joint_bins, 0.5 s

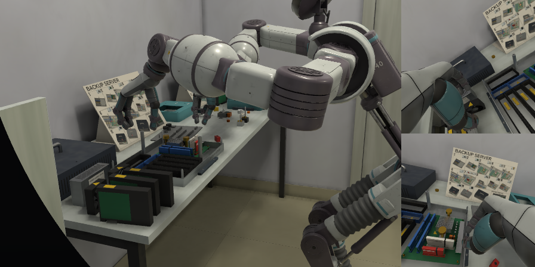R joints 133 30 -106 134 45 -81 130, 596 68 902, 10 32 -94, 98 -22 3, 2, tips 21 42 153, 24 74 155, 9 53 92. L joints 139 92 -96 122 76 -67 32, 619 484 997, 0 0 -100, -100 0 0, 64, tips 21 -16 153, 30 -100 154, 6 -100 154. Torso joints 340. Base. Camera -33 1528 1325, 38 -88 -29, -92 -39 -4

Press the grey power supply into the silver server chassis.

152 186 121 147 147 148 76 4 128 128 128 128 128 128 128 128 128 115 109 115 75 133 159 102 138 128 128 128 128 128 128 128 128 128 125 128 128 128
